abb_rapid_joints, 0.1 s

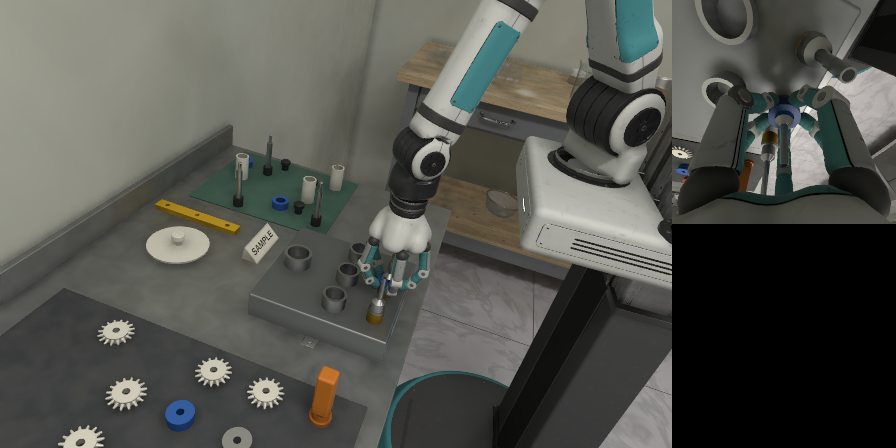R joints -35 25 135 0 19 -107, 351 208 83, 0 0 -100, -79 61 0, 33, tips 0 -24 147, 23 -8 146, 15 20 146, -14 20 147, -23 -7 146. Torso joints 734. Base. Camera 329 923 638, 15 -82 -54, -95 -27 15
MoveAbsJ [-35.5,25.4,135.3,-0.1,19.5,-106.5], vmax, fine, tool0;
g_MoveTo 33.2;
Set_thumb [0.0,-23.6,146.5];
Set_index [22.6,-8.2,146.2];
Set_middle [15.3,20.5,146.2];
Set_ring [-14.4,20.1,146.6];
Set_little [-23.3,-6.7,146.2];
Set_torso [734.3];
Set_base [0.0,0.0,0.0];

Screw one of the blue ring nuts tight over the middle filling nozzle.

MoveAbsJ [-35.6,25.3,135.5,-0.9,19.1,-79.2], vmax, fine, tool0;
g_MoveTo 18.6;
Set_thumb [0.0,-1.3,133.8];
Set_index [-5.4,2.8,128.2];
Set_middle [-3.2,-3.9,128.5];
Set_ring [3.4,-5.4,127.9];
Set_little [5.3,1.0,128.6];
